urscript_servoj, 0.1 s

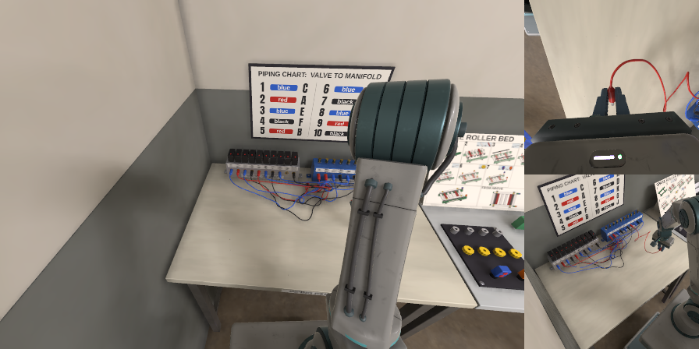R joints -2 22 -37 125 8 30 46, 406 -237 110, 2 -19 -98, 100 9 0, 12. Torso joints 508. Base. Camera 8 148 707, 75 -2 -66, -2 -100 0
servoj([-0.0410, 0.3812, -0.6458, 2.1861, 0.1394, 0.5318, 0.8084])
rq_move(227)
set_torso([0.508])
set_base([0.000, 0.000, 0.0000])

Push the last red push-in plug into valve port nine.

servoj([0.0373, 0.3373, -0.5106, 2.1923, 0.1154, 0.4899, 0.5250])
rq_move(255)
